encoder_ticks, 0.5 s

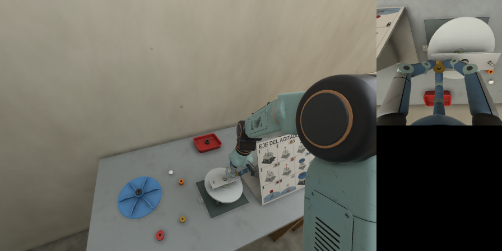R joints 8 19 112 2 41 -80, 433 -63 137, 1 0 -100, 33 94 0, 19, tips 0 -18 146, 16 8 146, -14 8 146. Torso joints 278. Base. Camera 58 200 721, 79 -9 -61, -12 -99 0
2140,2263,3318,2066,2517,1137,19,0,-18,146,16,8,146,-14,8,146,278,0,0,2048

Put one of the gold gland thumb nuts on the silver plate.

2139,2264,3318,2059,2517,1144,30,0,-24,146,20,10,146,-19,10,146,278,0,0,2048
